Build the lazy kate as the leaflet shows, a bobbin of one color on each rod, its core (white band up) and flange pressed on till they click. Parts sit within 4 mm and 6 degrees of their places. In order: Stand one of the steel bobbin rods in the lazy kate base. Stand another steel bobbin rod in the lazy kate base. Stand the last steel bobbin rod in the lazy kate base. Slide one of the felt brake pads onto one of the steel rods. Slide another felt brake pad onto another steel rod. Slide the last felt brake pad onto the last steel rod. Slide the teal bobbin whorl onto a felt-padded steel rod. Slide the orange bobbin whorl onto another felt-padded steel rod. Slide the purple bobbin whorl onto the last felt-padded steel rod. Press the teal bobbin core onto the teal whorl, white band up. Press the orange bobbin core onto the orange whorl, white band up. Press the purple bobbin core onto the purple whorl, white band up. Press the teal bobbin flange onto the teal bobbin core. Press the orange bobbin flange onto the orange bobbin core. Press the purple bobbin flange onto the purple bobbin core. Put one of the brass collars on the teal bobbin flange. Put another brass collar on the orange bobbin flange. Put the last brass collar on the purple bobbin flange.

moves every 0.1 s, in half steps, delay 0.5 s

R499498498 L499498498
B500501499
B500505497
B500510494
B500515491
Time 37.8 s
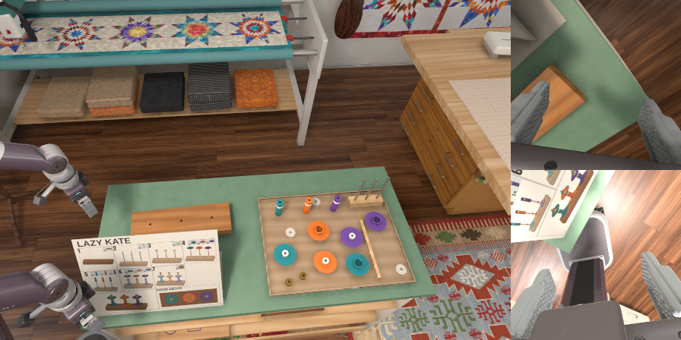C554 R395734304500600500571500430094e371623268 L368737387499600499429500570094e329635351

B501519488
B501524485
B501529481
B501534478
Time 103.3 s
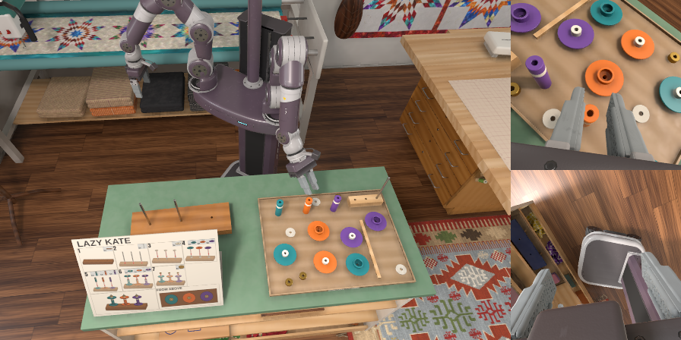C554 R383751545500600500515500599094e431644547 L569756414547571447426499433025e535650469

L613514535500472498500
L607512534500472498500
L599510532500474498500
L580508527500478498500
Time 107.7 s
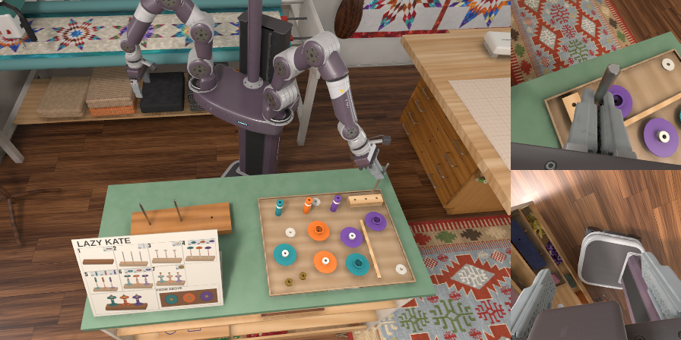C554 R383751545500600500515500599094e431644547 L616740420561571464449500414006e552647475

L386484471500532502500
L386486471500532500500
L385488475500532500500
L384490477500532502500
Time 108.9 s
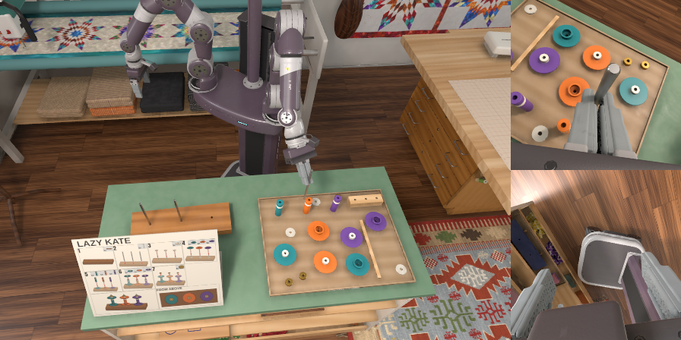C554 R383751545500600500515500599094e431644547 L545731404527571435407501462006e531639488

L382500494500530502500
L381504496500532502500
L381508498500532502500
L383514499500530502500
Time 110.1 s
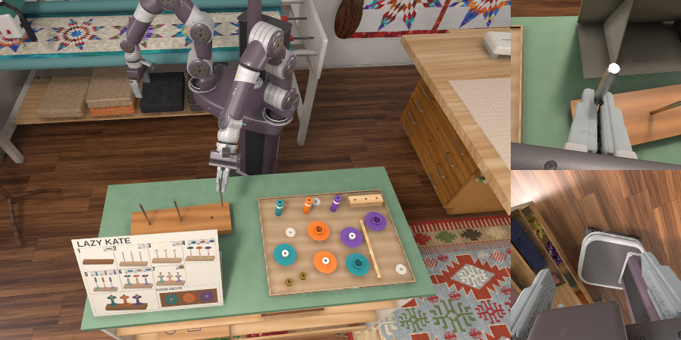C554 R383751545500600500515500599094e431644547 L473740400485571431403501523006e510645475

hold
hold
hold
hold
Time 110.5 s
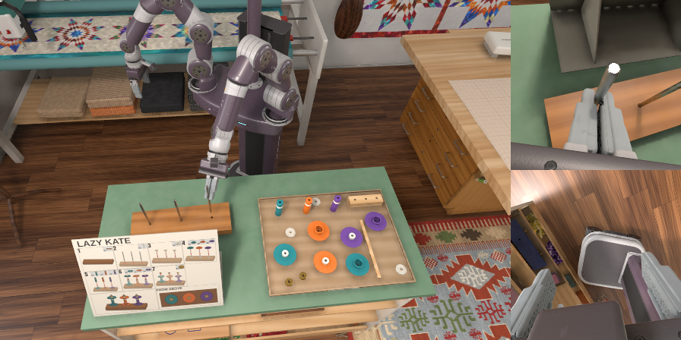C554 R383751545500600500515500599094e431644547 L467749400480571432404500528006e504651469

hold
L504498501
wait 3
L501514502
L500530502
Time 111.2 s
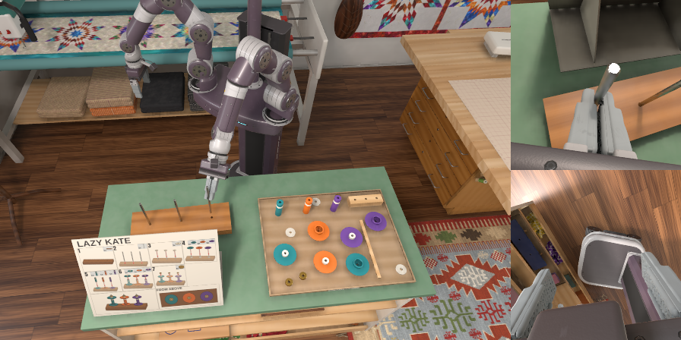C554 R383752545500600500515500599094e431644547 L467749400480571432404500529006e504651469

L500536502
L502532500
L501524502
L501514502
L501508502
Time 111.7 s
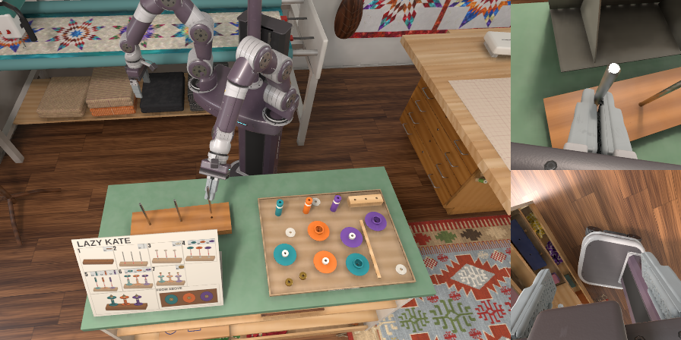C554 R383751545500600500515500599094e431644547 L467752400480571432404500528006e503653467

L504506501
L504506501
L502504500
L502502500
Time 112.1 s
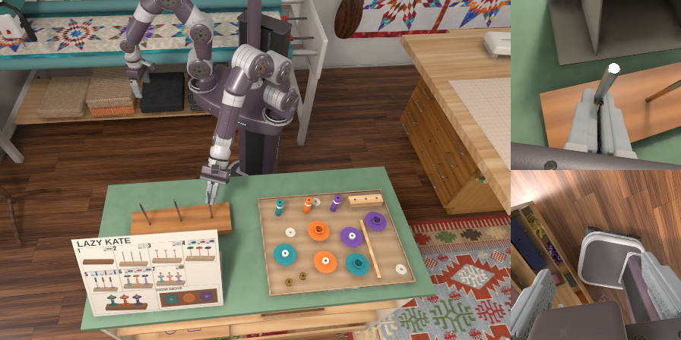C554 R383752545500600500515500599094e431644547 L467758400480571432404500528006e500656465

hold
hold
hold
L502502500
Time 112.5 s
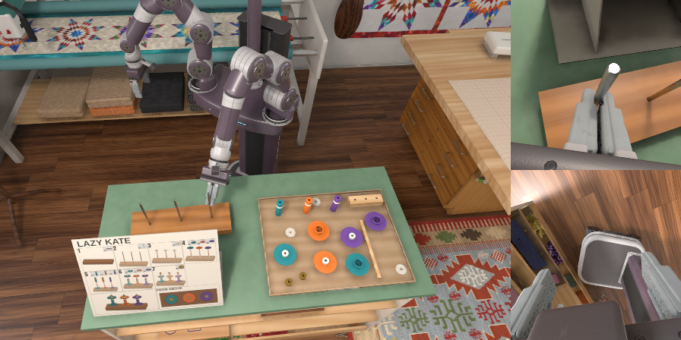C554 R383752545500600500515500599094e431644547 L467760400480571432404500529006e500658464

L502508500
L502512500
L502514500
L502514500
L502512500
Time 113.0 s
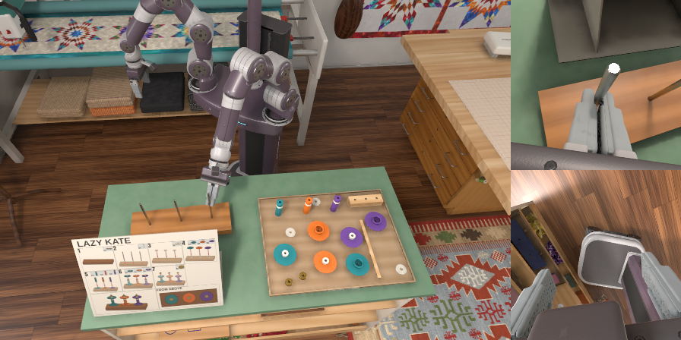C554 R383752545500600500515500599094e431644547 L467760400480571432404500529006e500658464

L502510500
L502508500
hold
hold
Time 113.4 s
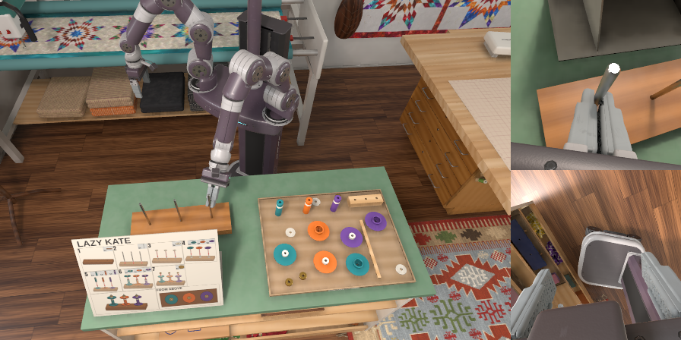C554 R383752545500600500515500599094e431644547 L467763400480571432404500529006e498660462

L502498500
hold
hold
hold
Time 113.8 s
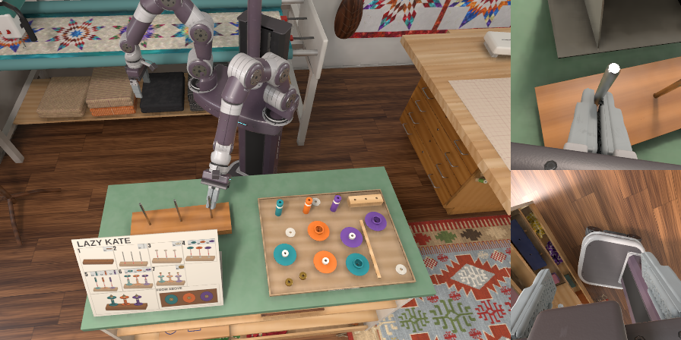C554 R383751545500600500515500599094e431644547 L467765400480571432404500529006e498661462

L502498500500500500525
hold
hold
hold
L502492500
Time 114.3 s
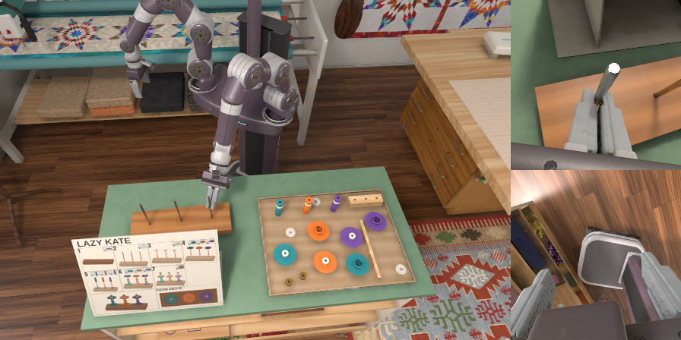C554 R383752545500600500515500599094e431644547 L467765400480571432404500529006e498661462

L500472498
L501448496
L500428494
L500420492
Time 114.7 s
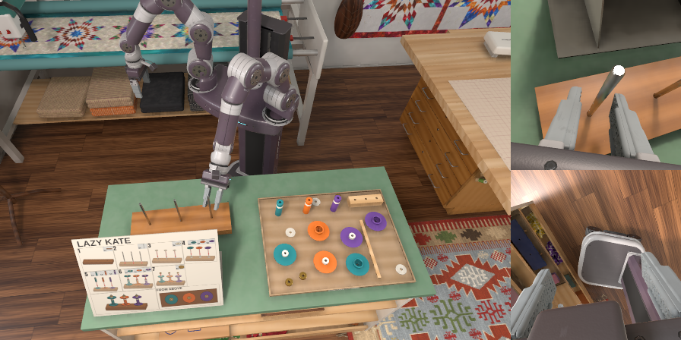C554 R383752545500600500515500599094e431644547 L467765400480571433404500529031e498661462

L500422492
L500432494
L499448496
L499466496
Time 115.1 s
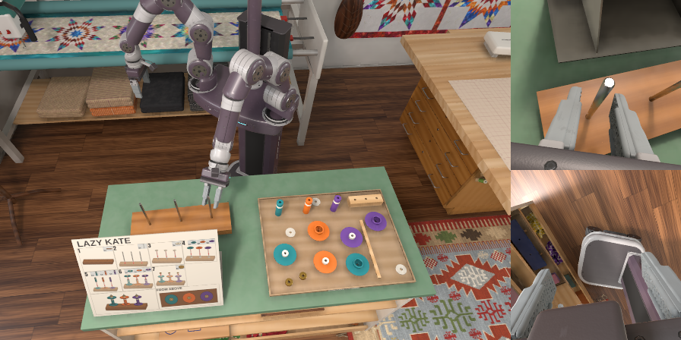C554 R383752545500600500515500599094e431644547 L466755399480571432404500529031e502655466

L500484498
hold
hold
L520500493500490500500
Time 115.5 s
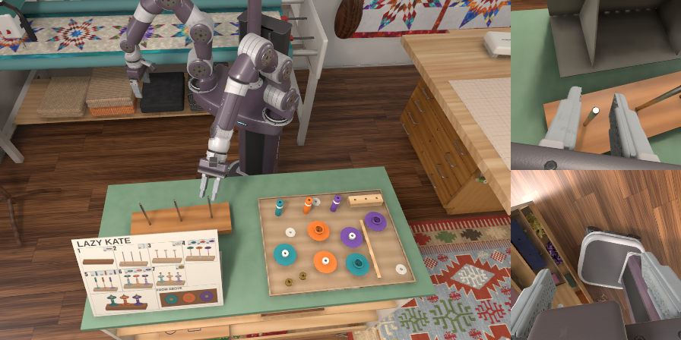C554 R383752545500600500515500599094e431644547 L466742398480571432404500529031e507647471

L541504484500478500503
L557508478500470500500
L566512476500464500500
L569514479498462500500
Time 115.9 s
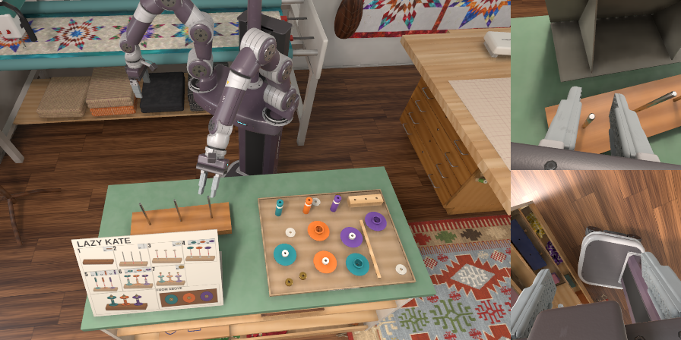C554 R383752545500600500515500599094e431644547 L466740397480571433404500528031e507647472

L571516479498460500504
L570518483500460500500
L570520485500460500500
L568522484500462500500
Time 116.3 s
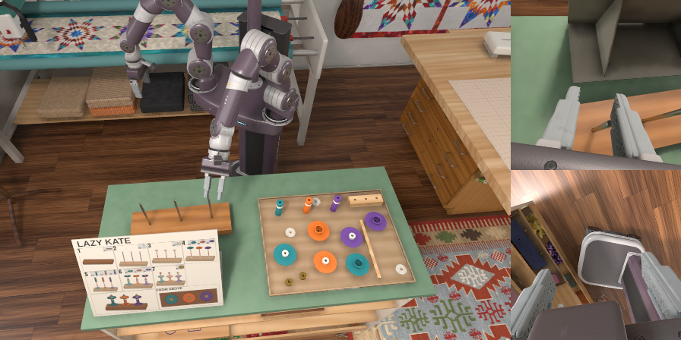C554 R383751545500600500515500599094e431644547 L476741393494571430400500509034e508647470

L569526487500462498503
L568528491500460498500
L570528493498460500500
L569530495498460500500
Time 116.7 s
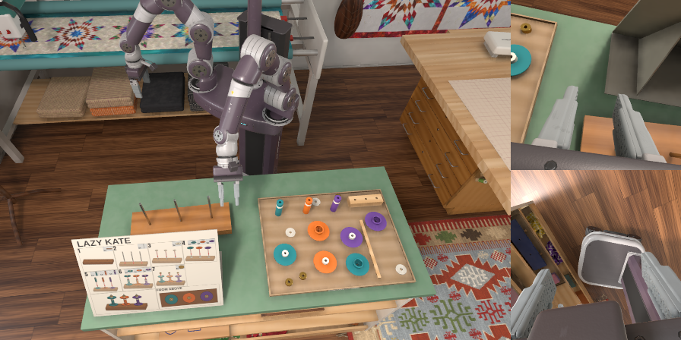C554 R383752545500600500515500599094e431644547 L489744390511571431401499484038e507650465

L567532495500460500504
L566534498500462498500
L566536500500462498500
L565538502500462500500
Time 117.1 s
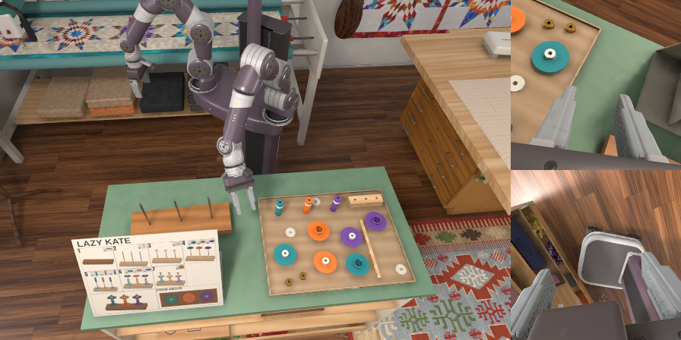C554 R383751545500600500515500599094e431644547 L503750387530571436410500457041e507654459

L565542504500462500504
L564544506498462500500
L564544508498462500500
L559544511500464500500
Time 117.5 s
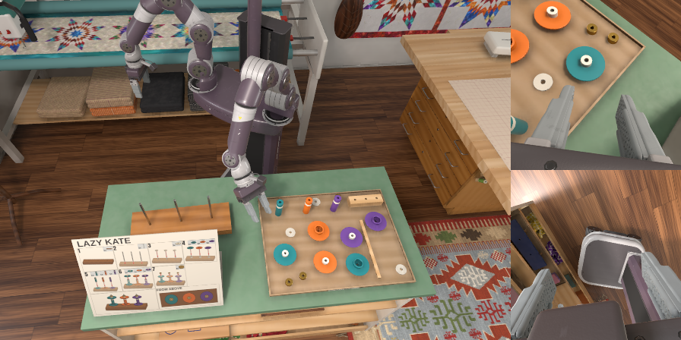C554 R383751545500600500515500599094e431644547 L517757386547571447425500434045e507660451

L555542512500466500500
L545534511500472500500
L533526508500480500503
L515512506
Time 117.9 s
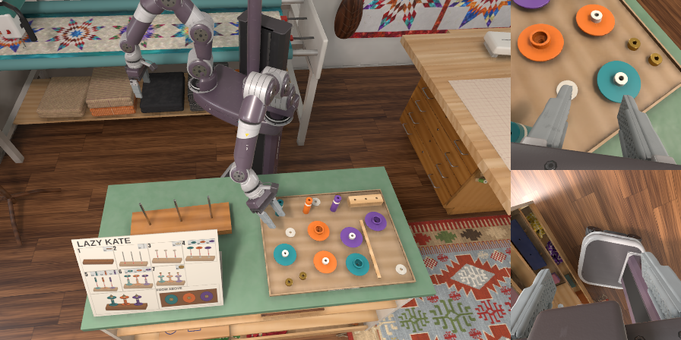C554 R383751545500600500515500599094e431644547 L531767387560571462447500415049e509668442

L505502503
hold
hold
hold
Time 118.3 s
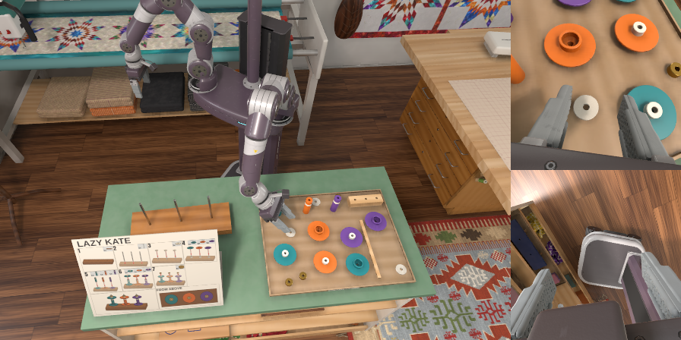C554 R383751545500600500515500599094e431644547 L541775389566571477467500406051e512675436

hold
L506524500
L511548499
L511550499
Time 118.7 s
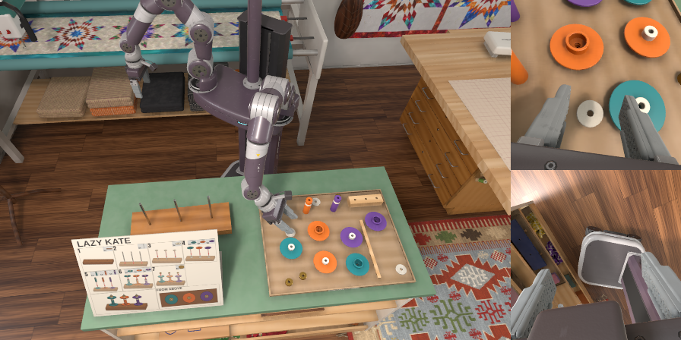C554 R383751545500600500515500599094e431644547 L543776389567571478469500405052e513675436

L509540498
L506534500500500500500
L506528501
L504516501
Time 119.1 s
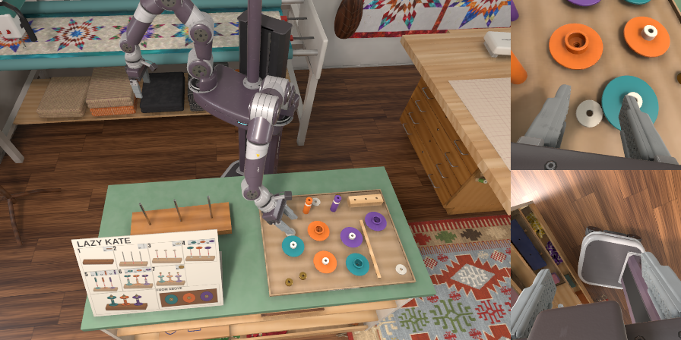C554 R383751545500600500515500599094e431644547 L543780389567571479469500405052e513679433

L503516503502500500460
L503514503504500501460
L505514505506500501460
hold
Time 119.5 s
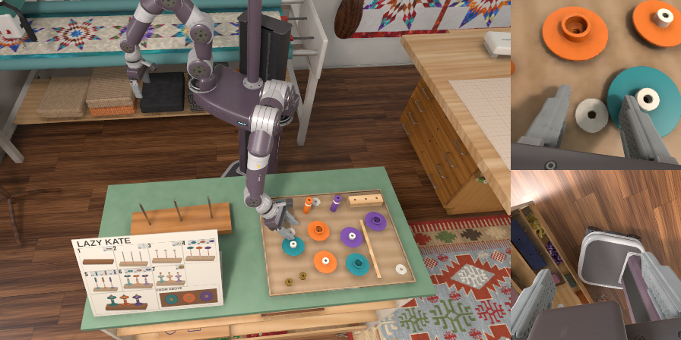C554 R383751545500600500515500599094e431644547 L545788388567571478470499405052e513685431

hold
hold
hold
hold
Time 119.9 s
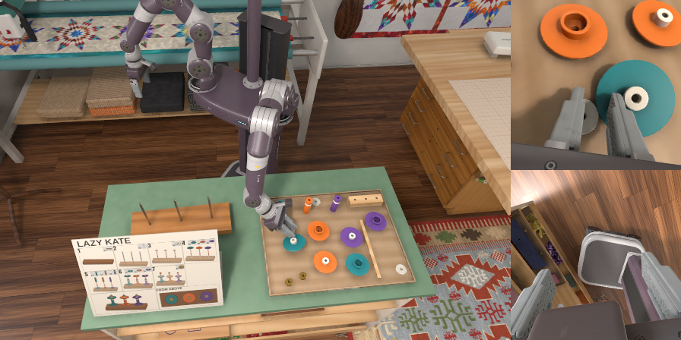C554 R383752546500600500515500599094e431644547 L544788388567570477470498405012e512685431

L502500499500500500500
hold
hold
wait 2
L501498502500500500500
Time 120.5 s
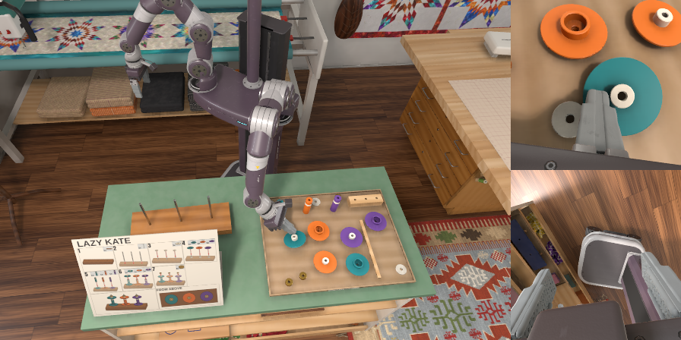C554 R383752545500600500515500599094e431644547 L544788388568570477470498405000e512685431

hold
hold
hold
L500498500500500500540
L500498500500500500540
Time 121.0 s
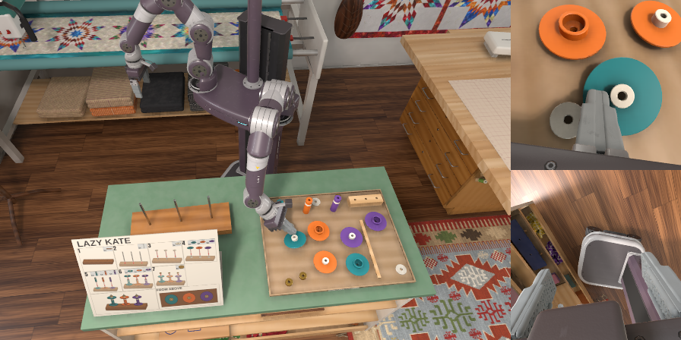C554 R383751545500600500515500599094e431644547 L545788387568570477470498405000e512685431

L501498502500500500540
L501500502500500500518
hold
hold
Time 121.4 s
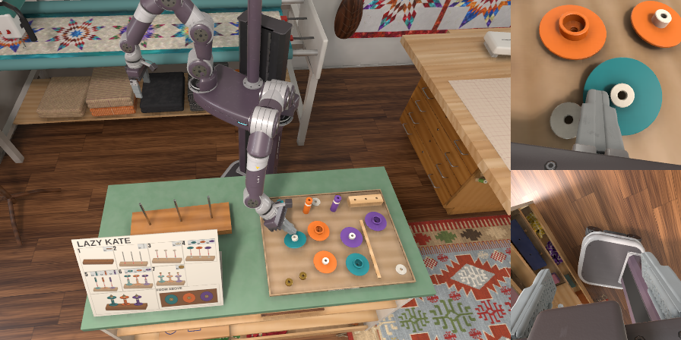C554 R383751545500600500515500599094e431644547 L544788387568570477470498405002e512685431

L501498502
L500490506504500501500
L500478508506500501500
L496462509
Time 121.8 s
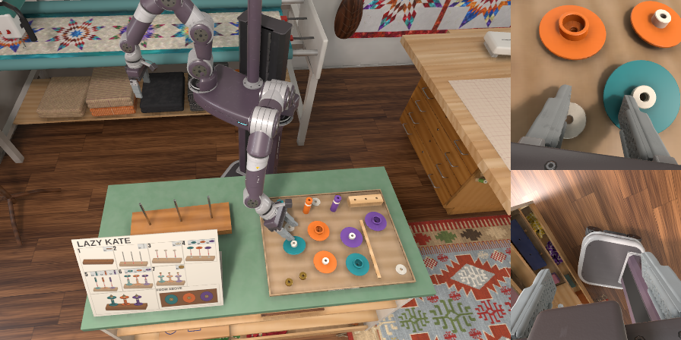C554 R383751545500600500515500599094e431644547 L544788387568570477470498405051e512685431

L494452509
L493454504
L495466503
L498480501
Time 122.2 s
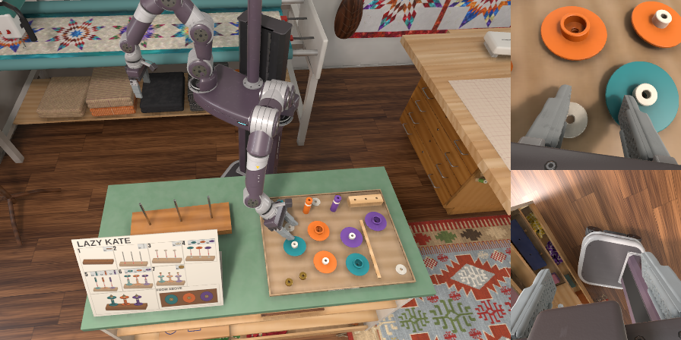C554 R383751545500600500515500599094e431644547 L544785388567571479470500405051e513683432

hold
hold
hold
L503500505501492504500
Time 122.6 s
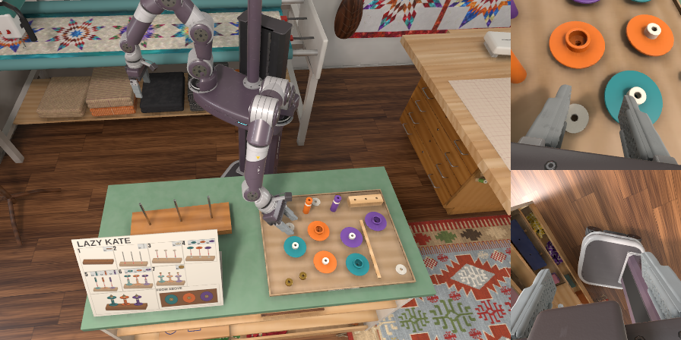C554 R383751545500600500515500599094e431644547 L543777389567571478469500405051e512676435

L504500509500484508500
L503500513501478513500
L502500515500474515497
L504500516502470517500
L504500516502470517500
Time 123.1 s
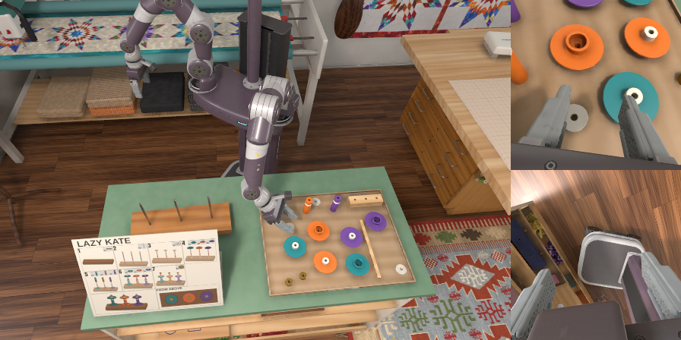C554 R383751545500600500515500599094e431644547 L543776389567571479470500405051e513676435

L501500513502472515500
L501498513501474513500
L499498510501480511500
L500498506500486508500
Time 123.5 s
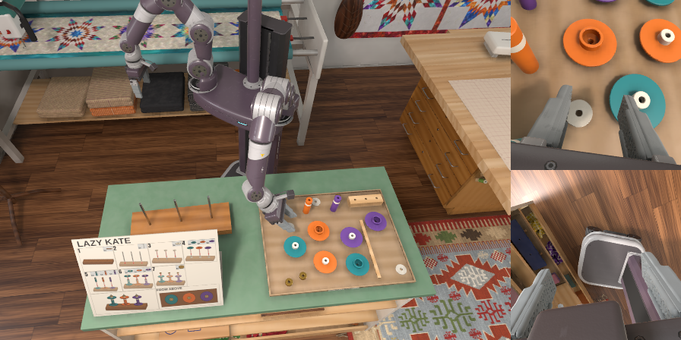C554 R383751545500600500515500599094e431644547 L543777392563577491487499401048e516675435

hold
hold
hold
hold
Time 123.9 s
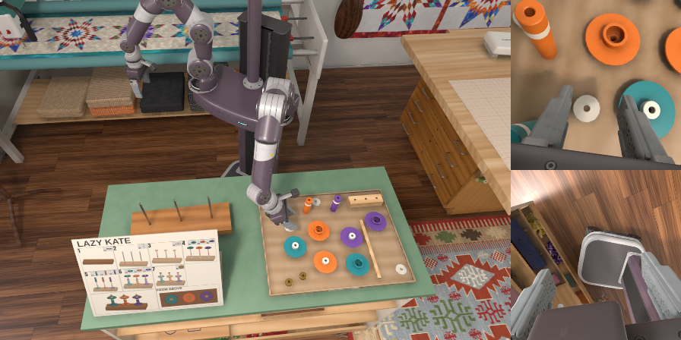C554 R383751545500600500515500599094e431644547 L543777394555583503507499400048e519674434

hold
L501498504
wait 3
L503524503
L505548503
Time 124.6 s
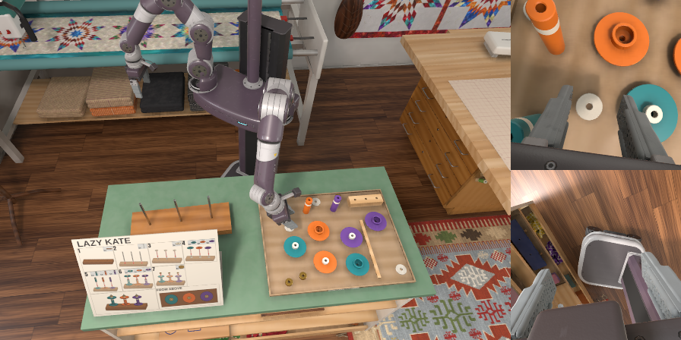C554 R383751545500600500515500599094e431644547 L543777395553585506511500401048e519674434

L507552504
L507540504
L505532503500500502500
L505528503
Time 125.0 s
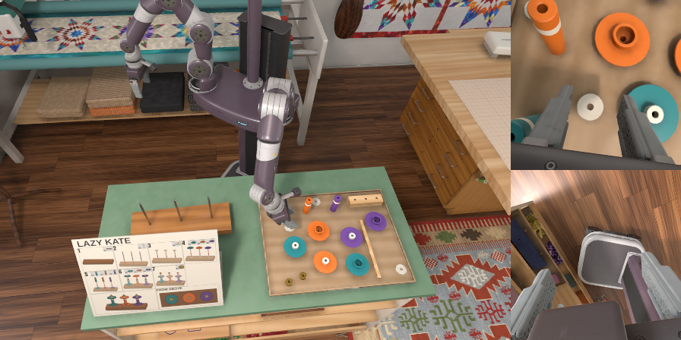C554 R383751545500600500515500599094e431644547 L543780395553585506511500401048e519675434

L503518503
hold
hold
L502500500500500500460
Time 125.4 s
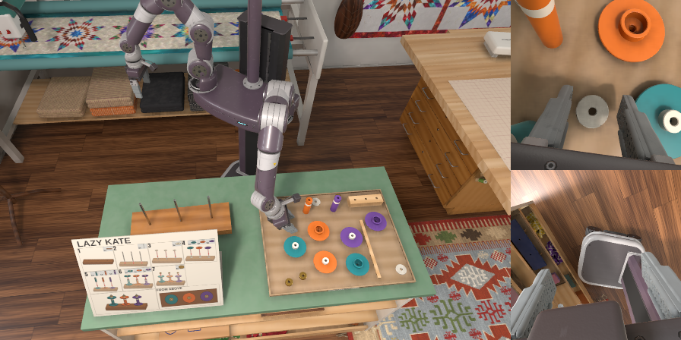C554 R383751545500600500515500599094e431644547 L544788395553585506511500401048e519682430

L502500500500500500460
L502500500500500500463
hold
hold
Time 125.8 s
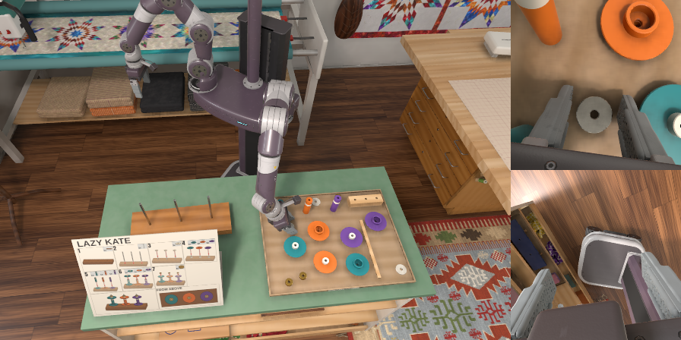C554 R383751545500600500515500599094e431644547 L545790396553585506511500401048e520683429

hold
hold
hold
L494474499498504500500
L484444496498508500500
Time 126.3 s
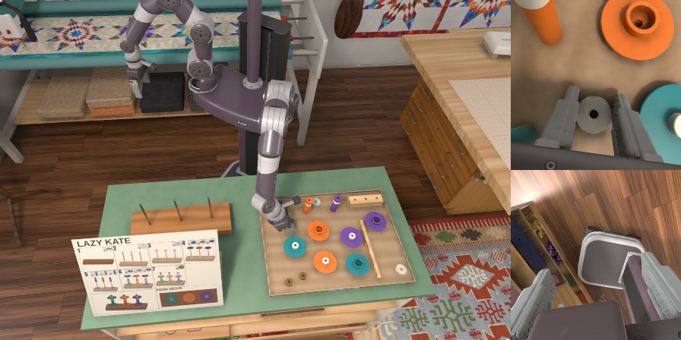C554 R383751545500600500515500599094e431644547 L545790396553585507511501401036e520683429

L459426492500520500500
L435424488500532500500
L423432485500538500500
L418440483502540500500
L418448481502540500500
L418454481500540500500
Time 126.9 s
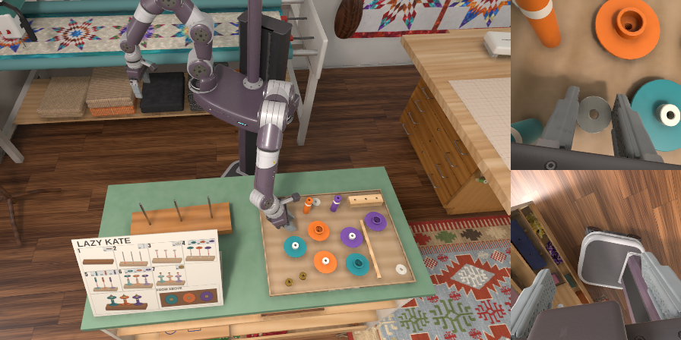C554 R383751545500600500515500599094e431644547 L539779394553585500501500400036e517676434

L418458483500540500500
L415458484500540502500
L415460486500540502500
L415462486500540502500
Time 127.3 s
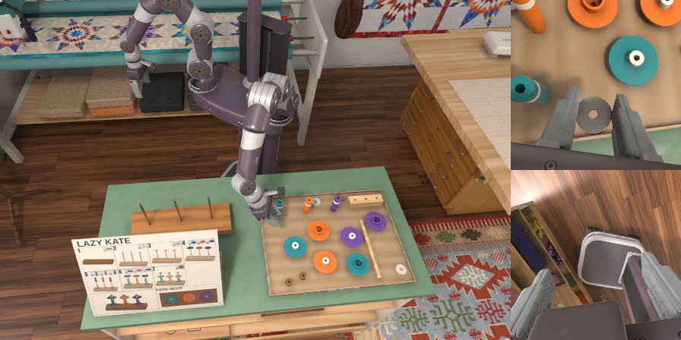C554 R383751545500600500515500599094e431644547 L523768390552585487475500403036e509668441

L412462490500540500500
L409464491500540500500
L406466495500540502500
L406468497500542502500
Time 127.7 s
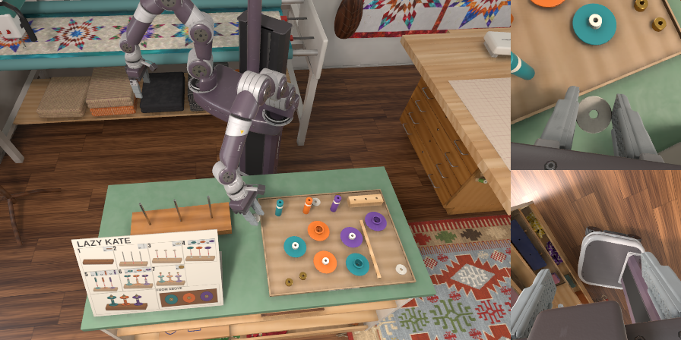C554 R383751545500600500515500599094e431644547 L505760387546585473448500414036e503664448

L403468498500542502500
L401470499500540502500
L400470503500540502500
L398472505498540501500
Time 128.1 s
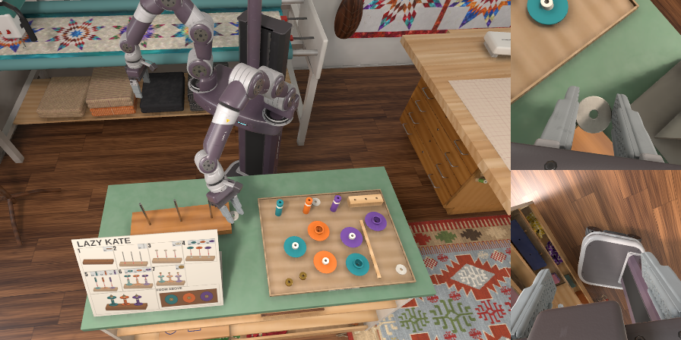C554 R383752545500600500515500599094e431644547 L486752384536585461426501433036e497662453

L397474509498540501500
L395474508500542502500
L394476510500542502500
L394478512500540502500
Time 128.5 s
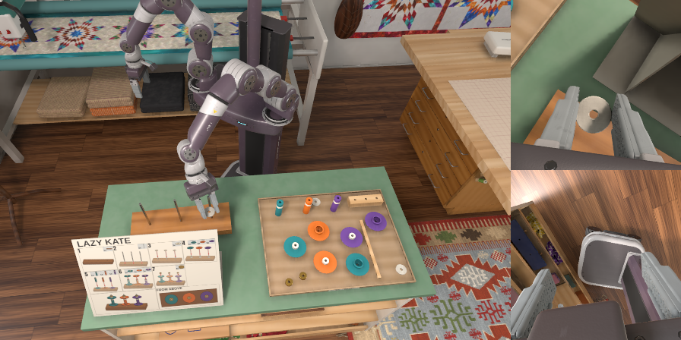C554 R383752545500600500515500599094e431644547 L465746384523585452409501458036e492662457

L394482512500540502500
L394486512500540502500
L400492512500538502500
L411500510500536502500
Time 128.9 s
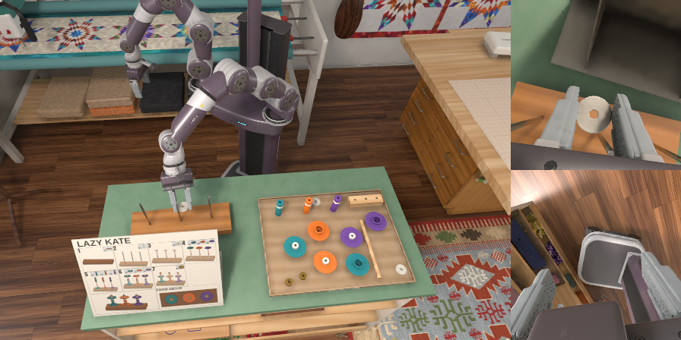C554 R383752545500600500515500599094e431644547 L442741386507585448401500487036e485665459

L436514508500526502500
L462520505500516502500
L485516500
L498504500500502502500
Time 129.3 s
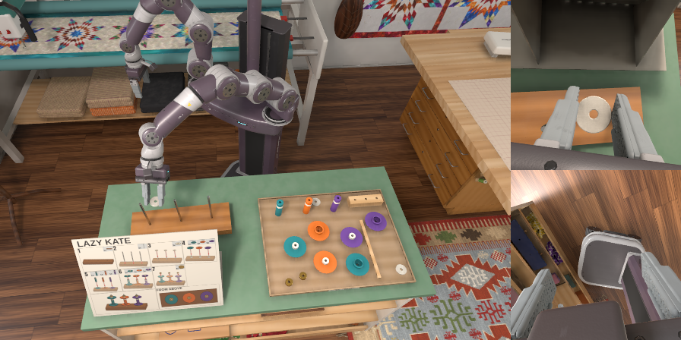C554 R383752545500600500515500599094e431644547 L419738389493585448401501515036e477673460

hold
hold
hold
hold
